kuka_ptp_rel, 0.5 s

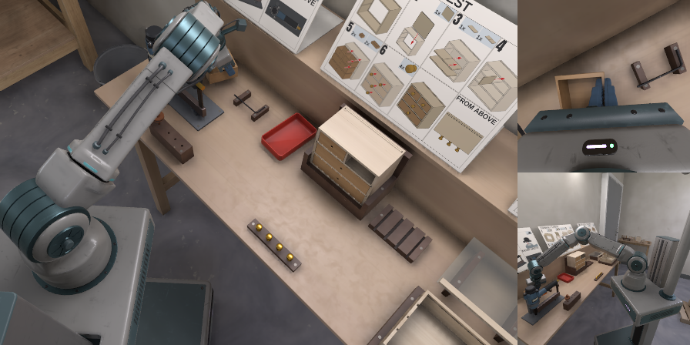R joints 40 68 39 75 -72 51 -90, 682 -262 53, 14 -31 -94, -91 -42 0, 3. Torso joints 604. Base. Camera -240 -341 1030, 51 -2 -86, 4 -100 4

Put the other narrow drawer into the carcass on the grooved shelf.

PTP_REL {A1 1.51, A2 -6.28, A3 0.21, A4 4.24, A5 4.98, A6 7.00, A7 15.33}
GRIP(0.0)
